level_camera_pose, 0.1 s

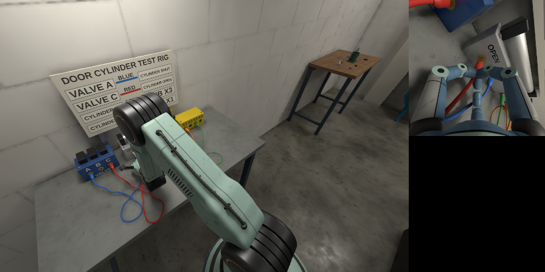R -346 660 548, -59 35 73, 56 -48 68, 0, tips 0 -9 132, 3 2 133, -8 6 132. Base. Camera 704, 0 68 73, 100 0 0
R414665387441535573556452568000t500500500i500500500m500500500 B500500500

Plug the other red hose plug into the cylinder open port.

R412665389441535573556452568004t500514490i484491483m517489485
